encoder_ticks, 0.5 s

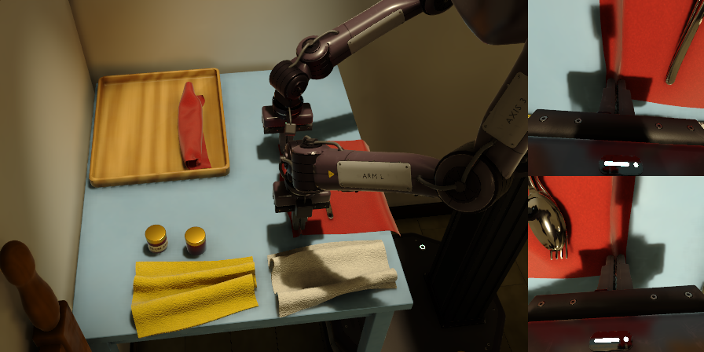R joints -6 7 -14 77 -15 -69 -61, 378 -166 13, 1 0 -100, 100 0 1, 2. L joints 18 14 -52 64 -45 -57 -1, 383 61 13, 0 0 -100, -100 0 0, 2. Torso joints 944. Base. Camera 550 808 1039, -8 -65 -75, -99 12 0
1982,2128,1885,2926,1881,1266,1351,2,2256,2202,1461,2781,1540,1397,2034,2,944,0,0,2048

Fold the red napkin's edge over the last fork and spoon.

1929,2158,1865,3008,1901,1287,1365,4,2227,2255,1428,2889,1580,1376,2056,3,944,0,0,2048
